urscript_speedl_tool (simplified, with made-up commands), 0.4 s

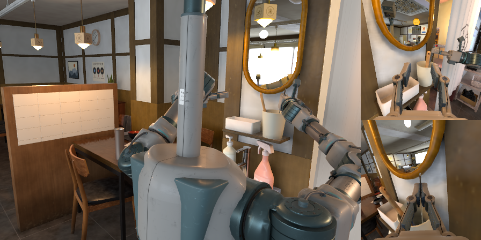R 457 121 1138, 18 -17 97, 98 13 -16, 2. L 209 121 1214, 99 -16 0, -1 0 -100, 44. Base. Camera 728, 0 20 98, 100 -1 0

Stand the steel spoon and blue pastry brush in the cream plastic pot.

right: speedl(in_tool([-0.001, 0.000, -0.002, 0.00, 0.00, 0.00]), a=5)
right: rq_move(255)
left: speedl(in_tool([0.000, 0.004, 0.005, 0.00, 0.00, 0.00]), a=5)
left: rq_move(137)
set_base([0.000, 0.000, 0.000])
